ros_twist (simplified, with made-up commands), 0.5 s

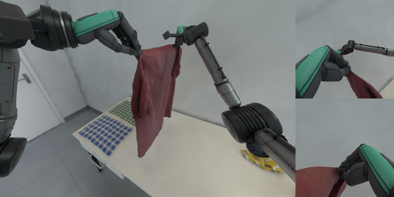R 735 -168 1508, 78 -3 -62, 62 -2 79, 0, tips 14 34 123, 21 47 125, 3 47 126, -12 47 122, -28 49 109. L 388 34 1502, 42 -62 -66, -37 55 -75, 0, tips 14 -47 123, 23 -51 125, 4 -51 126, -12 -47 122, -27 -49 109. Base. Head 0 32. Camera 91 1 1536, 85 0 -52, 0 -100 0

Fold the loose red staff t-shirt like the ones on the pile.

right_twist: {linear: {x: -0.051, y: -0.085, z: -0.001}, angular: {x: 0.00, y: 0.00, z: -0.05}}
right_gripper: {position: 0.000}
right_thumb: {thumb_x: 0.000, thumb_y: 0.000, thumb_z: 0.000}
right_index: {index_x: 0.000, index_y: 0.000, index_z: 0.000}
right_middle: {middle_x: 0.000, middle_y: 0.000, middle_z: 0.000}
right_ring: {ring_x: 0.000, ring_y: 0.000, ring_z: 0.000}
right_little: {little_x: 0.000, little_y: 0.000, little_z: 0.000}
left_twist: {linear: {x: -0.053, y: -0.085, z: 0.000}, angular: {x: 0.00, y: 0.00, z: -0.05}}
left_gripper: {position: 0.000}
left_thumb: {thumb_x: 0.000, thumb_y: 0.000, thumb_z: 0.000}
left_index: {index_x: 0.000, index_y: 0.000, index_z: 0.000}
left_middle: {middle_x: 0.000, middle_y: 0.000, middle_z: 0.000}
left_ring: {ring_x: 0.000, ring_y: 0.000, ring_z: 0.000}
left_little: {little_x: 0.000, little_y: 0.000, little_z: 0.000}
cmd_vel: {linear: {x: 0.000, y: 0.000}, angular: {z: 0.000}}
head: {pan: 0.00, tilt: 0.00}
